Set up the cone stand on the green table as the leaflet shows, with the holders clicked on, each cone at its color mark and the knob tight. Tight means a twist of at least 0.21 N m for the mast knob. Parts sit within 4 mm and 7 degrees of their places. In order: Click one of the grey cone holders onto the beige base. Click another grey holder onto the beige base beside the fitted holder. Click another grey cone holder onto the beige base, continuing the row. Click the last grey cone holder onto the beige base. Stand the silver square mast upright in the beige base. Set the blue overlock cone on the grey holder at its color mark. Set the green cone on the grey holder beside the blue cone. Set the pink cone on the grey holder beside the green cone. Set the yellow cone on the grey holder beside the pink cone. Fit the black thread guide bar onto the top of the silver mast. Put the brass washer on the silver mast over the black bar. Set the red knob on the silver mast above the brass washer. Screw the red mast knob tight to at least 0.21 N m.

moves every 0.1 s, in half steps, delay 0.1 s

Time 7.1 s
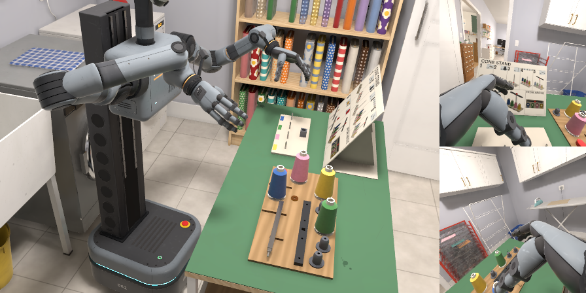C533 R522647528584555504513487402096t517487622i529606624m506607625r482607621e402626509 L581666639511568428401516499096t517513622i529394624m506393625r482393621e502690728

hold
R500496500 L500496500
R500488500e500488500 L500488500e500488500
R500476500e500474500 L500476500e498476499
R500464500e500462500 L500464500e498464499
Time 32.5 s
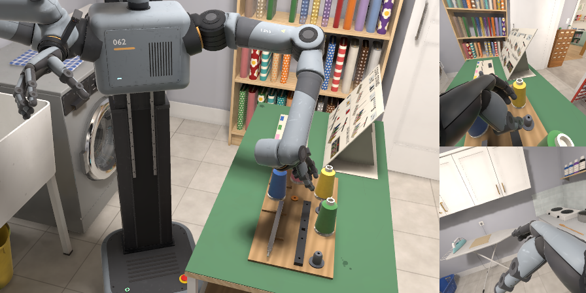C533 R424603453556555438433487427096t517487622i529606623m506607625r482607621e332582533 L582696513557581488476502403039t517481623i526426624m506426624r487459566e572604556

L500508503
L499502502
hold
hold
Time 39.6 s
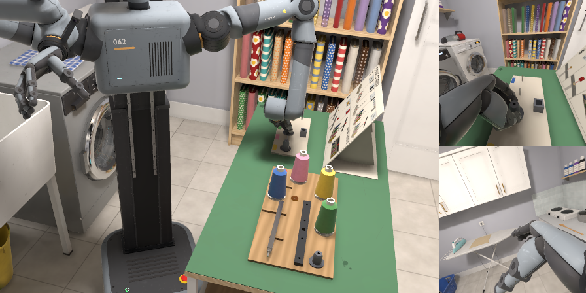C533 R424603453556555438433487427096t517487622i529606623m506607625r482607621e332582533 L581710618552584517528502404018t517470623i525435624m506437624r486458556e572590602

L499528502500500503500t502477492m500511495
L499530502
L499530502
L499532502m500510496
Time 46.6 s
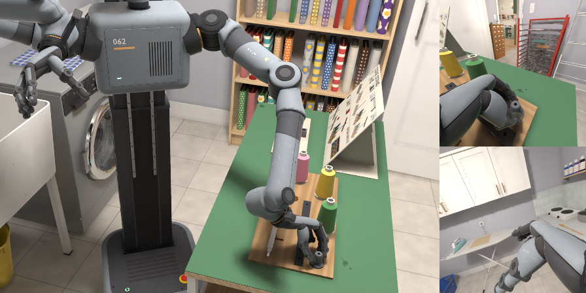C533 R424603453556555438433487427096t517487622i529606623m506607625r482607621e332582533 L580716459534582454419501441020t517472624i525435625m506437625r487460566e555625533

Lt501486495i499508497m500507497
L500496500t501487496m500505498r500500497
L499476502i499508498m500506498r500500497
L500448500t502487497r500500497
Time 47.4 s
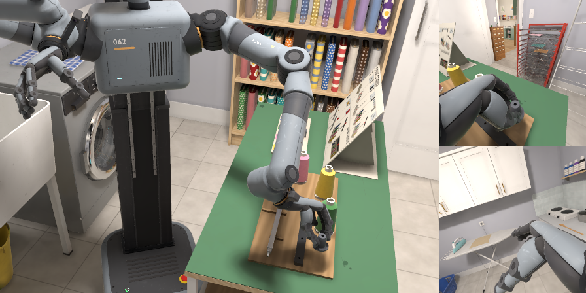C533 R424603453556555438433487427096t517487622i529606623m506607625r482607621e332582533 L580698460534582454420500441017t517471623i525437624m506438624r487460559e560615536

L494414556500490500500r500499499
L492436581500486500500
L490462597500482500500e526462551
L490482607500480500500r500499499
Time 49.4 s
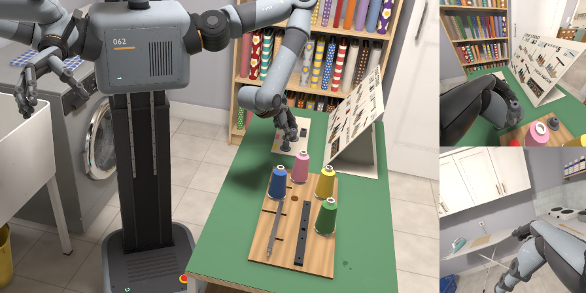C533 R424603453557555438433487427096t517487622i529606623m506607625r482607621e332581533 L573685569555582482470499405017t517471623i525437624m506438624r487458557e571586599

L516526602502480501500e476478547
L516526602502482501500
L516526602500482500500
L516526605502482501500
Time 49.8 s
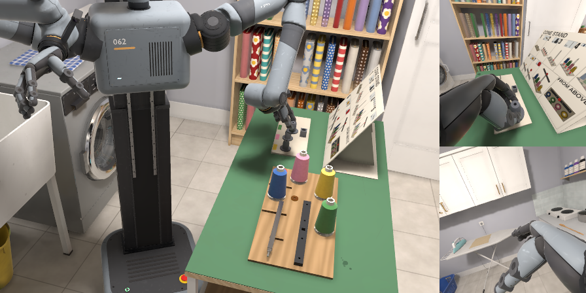C533 R424603453556555438433487427096t517487622i529606623m506607625r482607621e332582533 L577691591557582490484499401017t517471623i525437624m506438624r487458557e566581609

L518526603502482501500
L518526603500482500500
L516526602500480500500
L517526601500482500500
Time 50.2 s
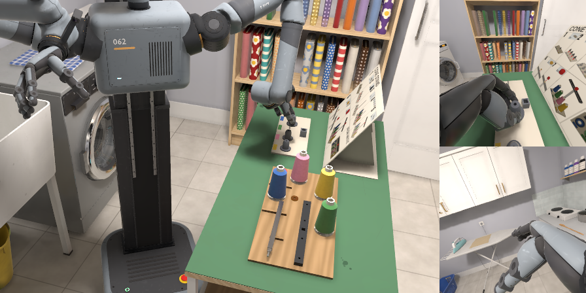C533 R424603453556555438433487427096t517487622i529606623m506607625r482607621e332582533 L581697615558582498497499400017t517471623i525437624m506438624r487458557e563578612

L516526599500482503500
L513524590500484503500
L508526560502488501500
L504526531
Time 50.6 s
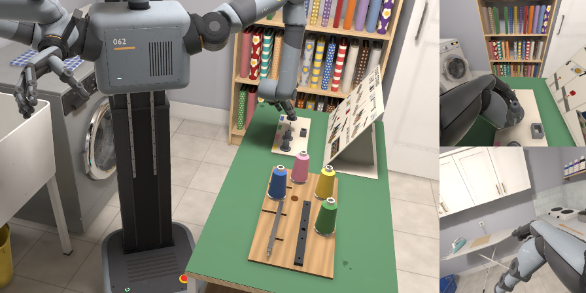C533 R424603453556555438433487427096t517487622i529606623m506607625r482607621e332582533 L585702635557582505509499400017t517471623i525437624m506438624r487458557e564579611

L501518511500498500500
hold
L499500502
hold
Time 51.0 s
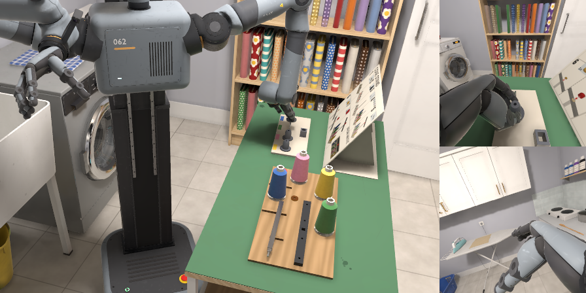C533 R424603453556555438433487427096t517487622i529606623m506607625r482607621e332582533 L585706638557582505511499401017t517471623i525437624m506438624r487458557e567583608

L500500500
hold
hold
L500500500
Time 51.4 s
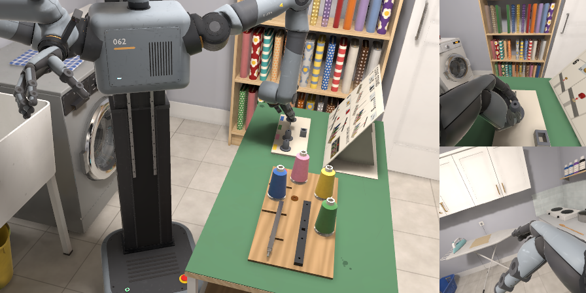C533 R424603453556555438433487427096t517487622i529606623m506607625r482607621e332582533 L585706638557582505511499401017t517471623i525437624m506438624r487458557e567583608

hold
L500504500502500501500
L501508498502500504500
L501508498
L503508500502500504500
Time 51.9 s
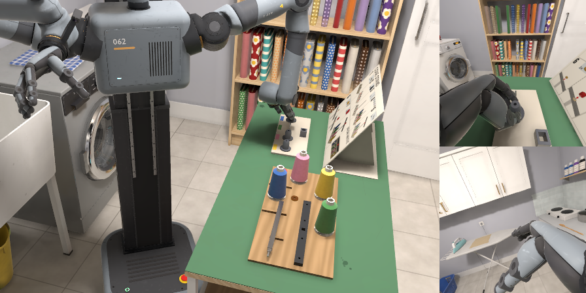C533 R424603453556555438433487427096t517487622i529606623m506607625r482607621e332582533 L585707638556583506511500401017t517471623i525437624m506438624r487458557e568584608

L502508501
L500508500
L500508500499500502500
L500510500
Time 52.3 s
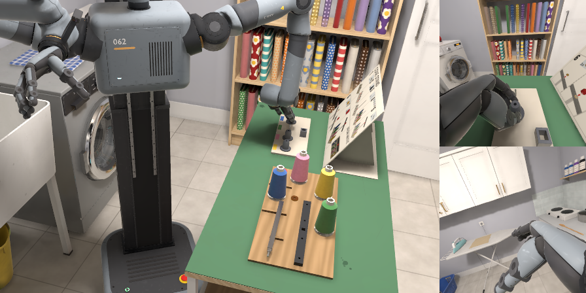C533 R424603453556555438433487427096t517487622i529606623m506607625r482607621e332582533 L585708638554584507511501401017t517471623i525437624m506439624r487458557e569585607

L500498500500500500500
hold
hold
hold
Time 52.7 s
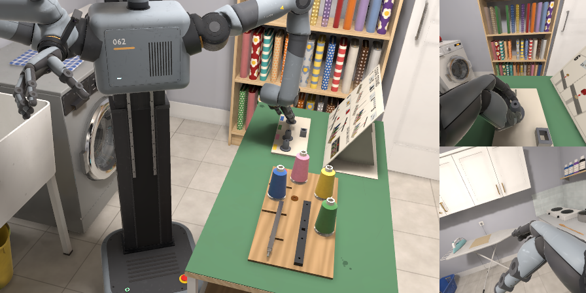C533 R424603453556555438433487427096t517487622i529606623m506607625r482607621e332582533 L585708638554584507511501401017t517471623i525437624m506439624r487458557e569585607

hold
hold
L500500500499500502500
L498502499
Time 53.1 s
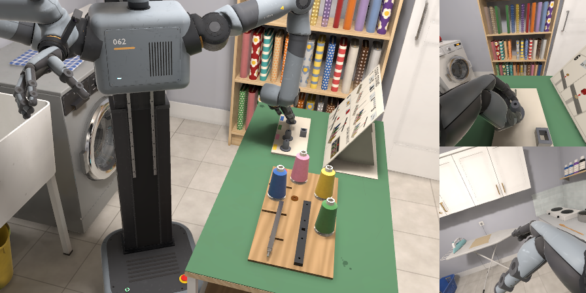C533 R424603453556555438433487427096t517487622i529606623m506607625r482607621e332582533 L585708638554584507511501401017t517471623i525437624m506439624r487458557e569585607

L498504499
L498508499
L500500500
hold
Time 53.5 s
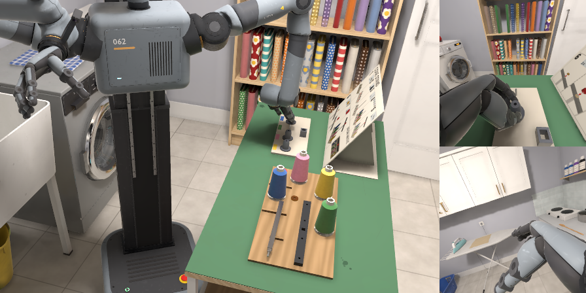C533 R424603453556555438433487427096t517487622i529606623m506607625r482607621e332582533 L585709638554584506511501401017t517471623i525437625m506439624r487458557e569586607

hold
hold
hold
hold
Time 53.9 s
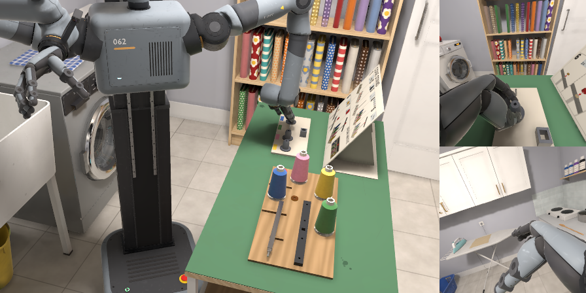C533 R424603453556555438433487427096t517487622i529606623m506607625r482607621e332582533 L585708638554584506511501401017t517471623i525437625m506439624r487458557e568585607

hold
L500502500
L500504500
L500506500
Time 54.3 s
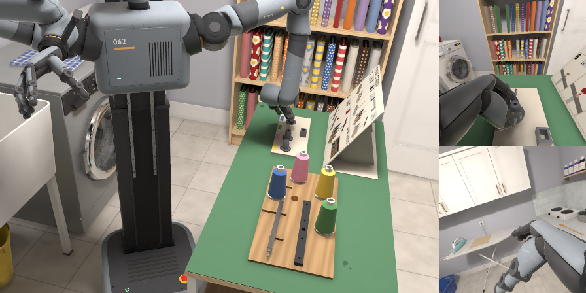C533 R424603453556555438433487427096t517487622i529606623m506607625r482607621e332582533 L585708637554584506511501401017t517471623i525437625m506439624r487458557e569585607

hold
L500504500t500487497r500499500
L500504500
L500504500
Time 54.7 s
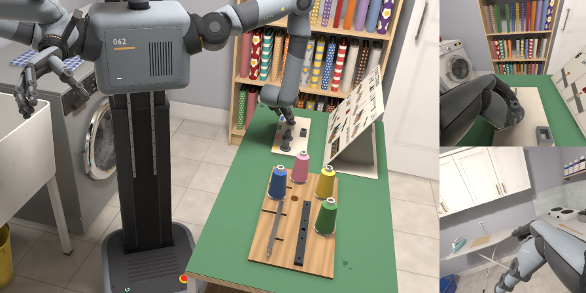C533 R424603453556555438433487427096t517487622i529606623m506607625r482607621e332582533 L585709638553584506511501401017t517471623i525437625m506439624r487458557e569586606

L500504500
L500504500
L500506500
L500506500
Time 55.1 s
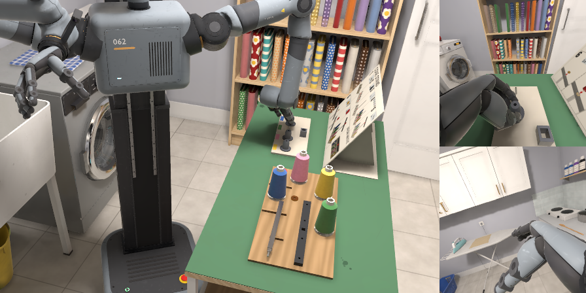C533 R424603453556555438433487427096t517487622i529606623m506607625r482607621e332582533 L585710637554584506511501401017t516471623i525437624m506438624r486457557e570587605

L500504500
L500504500
L500504500
L500504500t502487496
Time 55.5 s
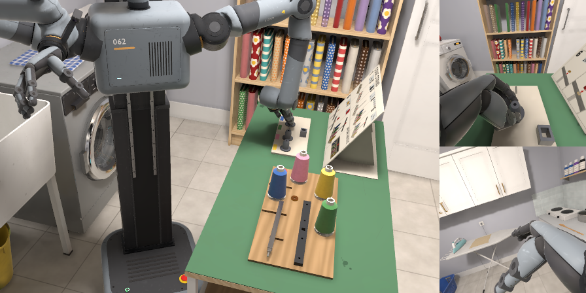C533 R424603453556555438433487427096t517487622i529606623m506607625r482607621e332582533 L585711637554584506511501401017t516471623i525437624m506439624r486457557e570588605

hold
L501504498
hold
L501506498
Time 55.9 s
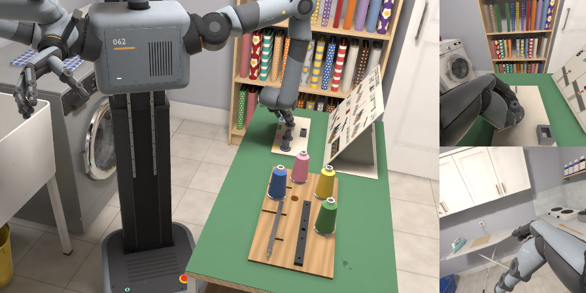C533 R424603453556555438433487427096t517487622i529606623m506607625r482607621e332582533 L585711638554584506511501401017t517471623i525437624m506439624r486457557e570588605

hold
L500504500
L502498501
L501498498
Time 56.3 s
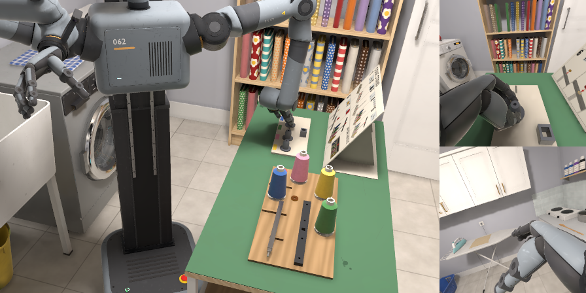C533 R424603453556555438433487427096t517487622i529606623m506607625r482607621e332582533 L585712638554584506511501401017t517471623i525437624m506439624r486457557e571589604

L501502498
L501504498
L501506498
L501508498
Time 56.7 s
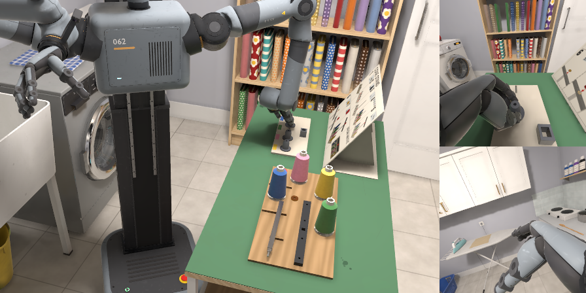C533 R424603453556555438433487427096t517487622i529606623m506607625r482607621e332582533 L585712637554584506511501401017t516471623i525437625m506438624r486457557e571589604

L500506500500500503500
L500504500
L500504500500500500500
L500506500
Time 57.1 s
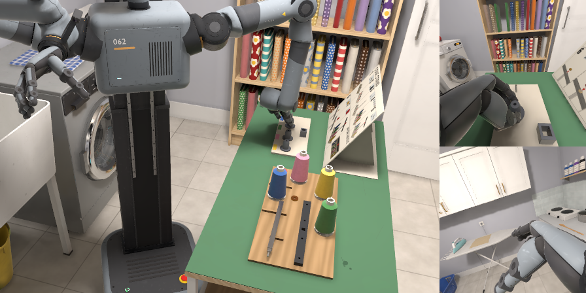C533 R424603453556555438433487427096t517487622i529606623m506607625r482607621e332582533 L585713638553585507511501401017t517470623i525437625m506438624r486457557e571590604

hold
L500506500
hold
L501508498
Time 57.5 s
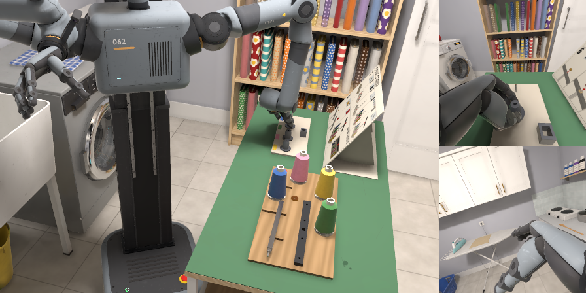C533 R423603453556555438433487427096t517487622i529606623m506607625r482607621e332582533 L585713638553584507511501401016t517470623i525437625m506439624r486457557e571590603

hold
L500508500
hold
L501506498502500501500
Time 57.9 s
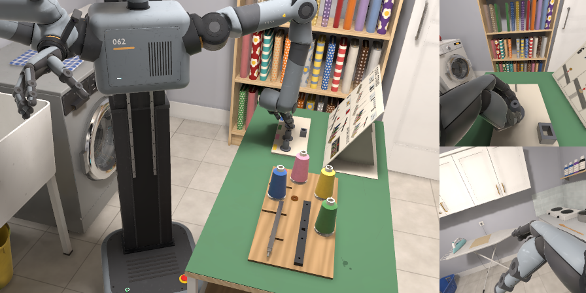C533 R423603453556555438433487427096t517487622i529606623m506607625r482607621e332582533 L585714638553584507511501401016t517470623i525437625m506439623r486457557e572591603

hold
L502502501
L502500501497500500500
hold
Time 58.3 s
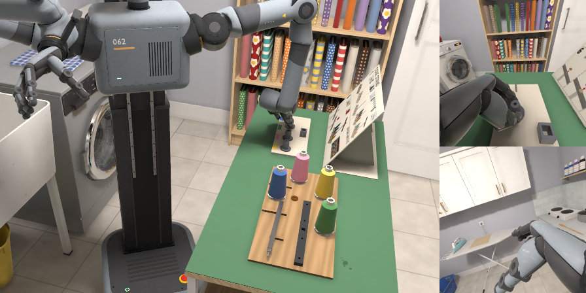C533 R423603453556555438433487427096t517487622i529606623m506607625r482607621e332582533 L585714637553584507511502401016t517470623i525437625m506439624r486457557e572591603

L502502501500500500500
hold
L500504500t502483495i499510497m500507497
L502514501t503478493i499513496m500510496
L500526500t503478492
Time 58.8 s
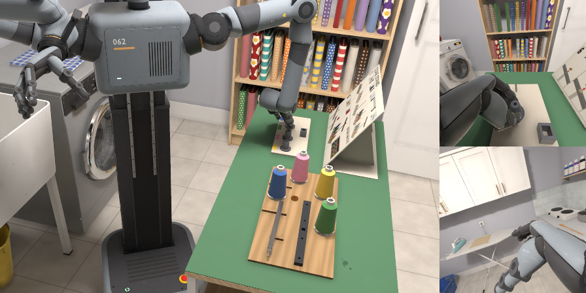C533 R423603453556555438433487427096t517487622i529606623m506607625r482607621e332582533 L585714638553584507511501401016t517470623i525437625m506439624r486457557e572591603

L500532500500500503500t502476491i499514495m500510496
L502530501t502476492
L500522500i499514496m500510496
hold
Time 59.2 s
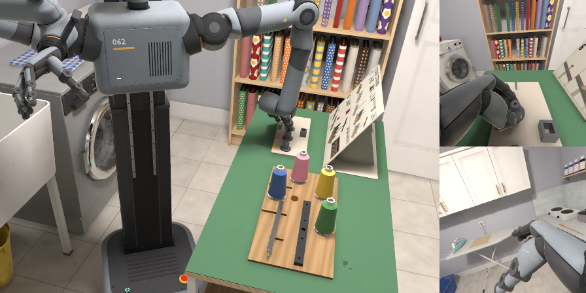C533 R423603453557555438433487427096t517487622i529606623m506607625r482607621e332581533 L585717638553584508511503401016t518471623i525438624m506440623r486457557e573595601

hold
hold
L501514498t501482495i499509497m500507498
L501508498t500495499i500503499m500502499
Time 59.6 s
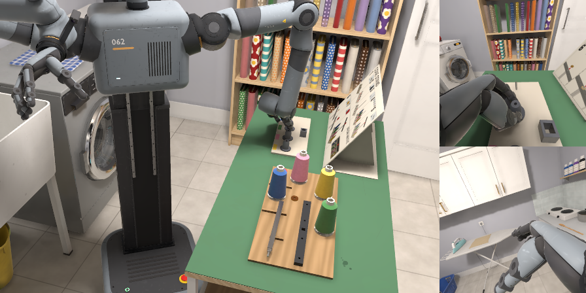C533 R423603453557555438433487427096t517487622i529606623m506607625r482607621e332581533 L585717638554584508511503401016t518471623i525438625m506440623r486457557e573595600

Lt500501500i500499500m500499500
Lt500501500i500499500
Lt500501500i500498500m500497500
Lt500502500i500498500m500496501
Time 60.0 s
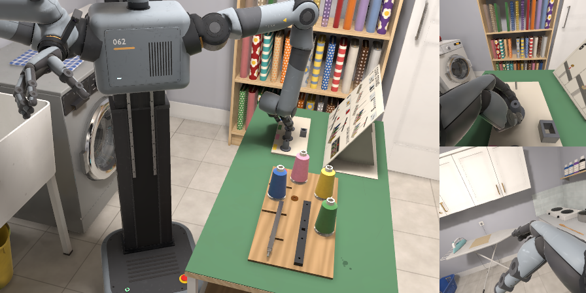C533 R424603453556555438433487427096t517487622i529606623m506607625r482607621e332582533 L585717638553585508511502401019t518473623i525436625m506440622r486457557e573595601

L500506500t500506500i501493500m500490502r500501502
Lt499507500i501492500m500487503r500501505
Lt499504500m500484504r500501505
Lm500483505r500501505
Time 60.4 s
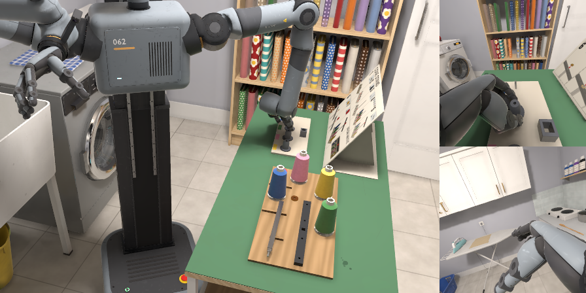C533 R424603453556555438433487427096t517487622i529606623m506607625r482607621e332582533 L585717637553585507511502401028t518478623i526430625m506437621r487458559e573595601

Lm500483505r500501505
Lm500488504r500501504
Lt500499500m500498501
hold
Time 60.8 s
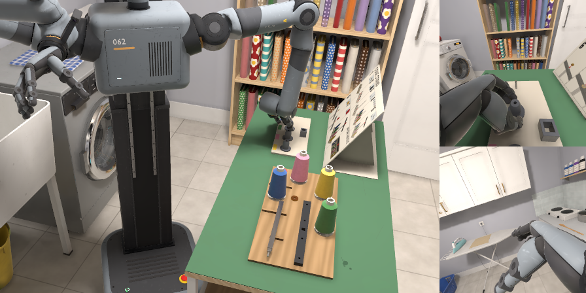C533 R424603453556555438433487427096t517487622i529606623m506607625r482607621e332582533 L585717638553585507511502401038t517480623i526427625m506424625r487459565e573595601

Lm500500501
L500502500
L500484500m500500501
L501462498500500500500m500500501
L502436501m500502499
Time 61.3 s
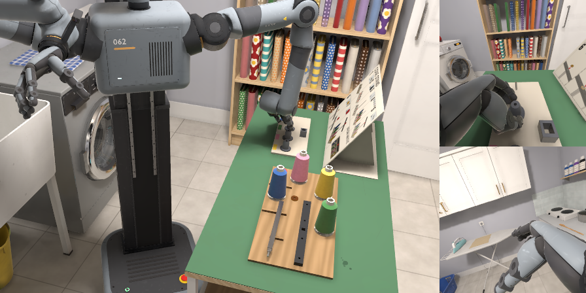C533 R424603453556555438433487427096t517487622i529606623m506607625r482607621e332582533 L585715638552585508511502401037t517479623i526427625m506425626r487460566e572593602

L500420500
L498428499m500502499
L500448500
L502472501
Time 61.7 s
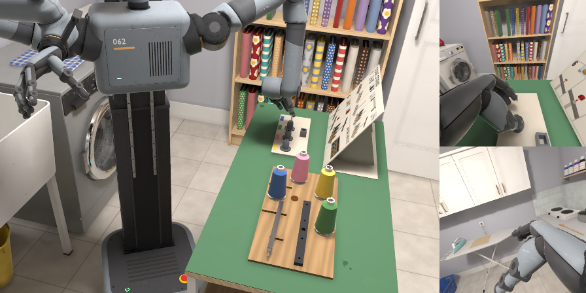C533 R423603453556554438433487427096t517487622i529606623m506607625r482607621e332581533 L585700638552585508511502401035t517479623i526427625m506427624r487460566e564577611

hold
hold
hold
hold
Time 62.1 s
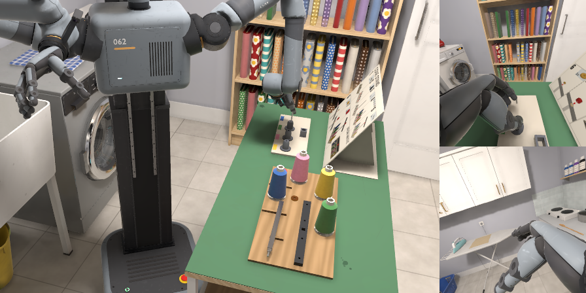C533 R424603453556555438433487427096t517487622i529606623m506607625r482607621e332582533 L585698638552585508511502401035t517479623i526427625m506427624r487460566e561574613

B500500505
B500500516
B500500532
R504500501 L500500503 B500500546
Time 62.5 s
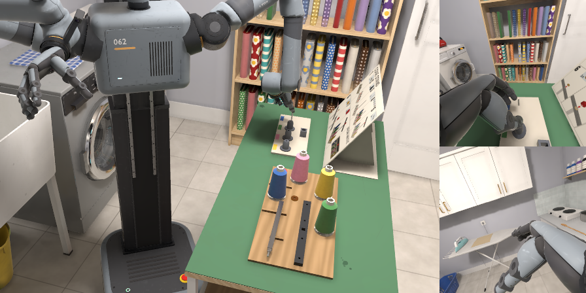C533 R427603453558555440435487425096t517487622i529606623m506607625r482607621e333582531 L583698641552585509514502401035t517479623i526427625m506427624r487460566e560574615

B500500557
B500500565
L499500502 B500500570
R500500500 L499500502 B500500574
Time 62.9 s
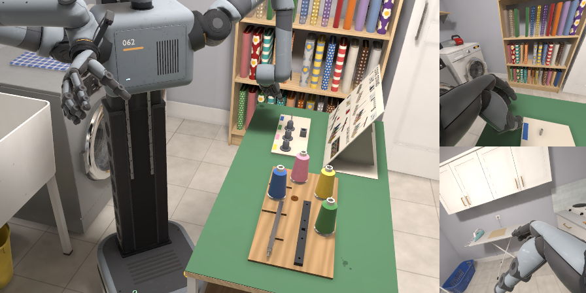C533 R452603452568555451449487415096t517487622i529606623m506607625r482607621e344581514 L572698665550585518531502405035t517479623i526427625m506427624r487460566e554574633

B500500575
B500500574
R502500501 B500500569
B500500562
